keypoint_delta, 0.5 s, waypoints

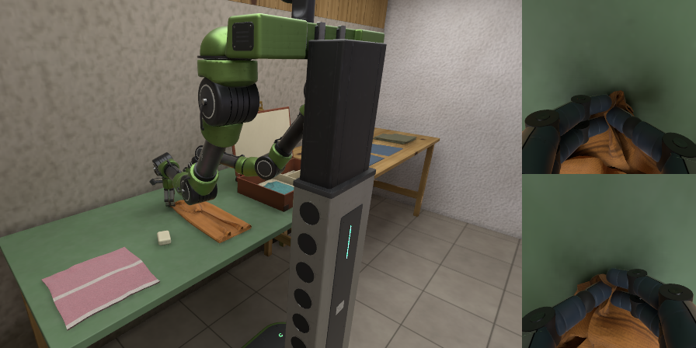R -321 648 1400, 0 100 0, 100 0 -7, 0, tips 0 -6 142, 12 6 144, -12 7 144. L -406 649 1319, 0 100 1, -9 -1 100, 0, tips 0 6 142, 12 -6 144, -12 -6 144. Base. Camera 665, 1 35 94, 100 -2 0

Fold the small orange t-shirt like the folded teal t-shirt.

R498503499501500499501500499t500521487i500482490m500481491 L502504501499500500499500500t500478486i500518490m500518491 B500500500
